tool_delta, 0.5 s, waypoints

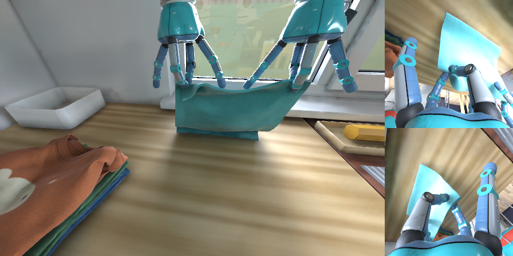R 195 88 261, 5 99 -13, -38 -10 -92, 0, tips 0 -7 120, 81 0 120, 0 4 119, -83 0 119. L -13 90 293, 8 99 -14, 38 9 92, 1, tips 0 8 121, 75 0 122, 0 -6 119, -75 0 122. Base. Head 0 35. Camera 268, 0 58 82, 100 0 0

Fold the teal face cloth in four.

R507535538493499499500t500513492i504500498m500482487r499500500 L495465538508502500499t500488492i501500500m500516490r500500500 B500500500 E500501
